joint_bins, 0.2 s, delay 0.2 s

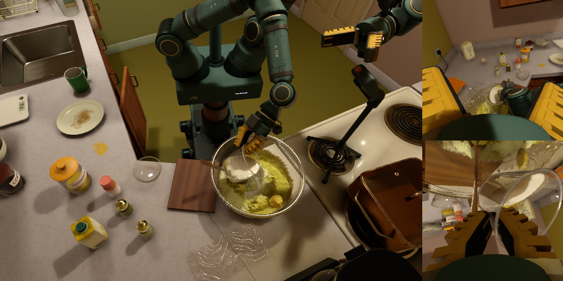R joints -78 73 -62 98 -11 45 107, 549 14 197, 43 -63 -64, 87 47 13, 3. L joints 26 2 6 104 66 81 50, 489 230 488, 35 -93 -12, -90 -30 -30, 87. Torso joints 190. Camera 941 -129 836, -56 6 -83, 12 99 -1

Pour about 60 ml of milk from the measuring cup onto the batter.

127 134 127 123 125 135 127 0 128 128 128 128 128 128 128 254 128
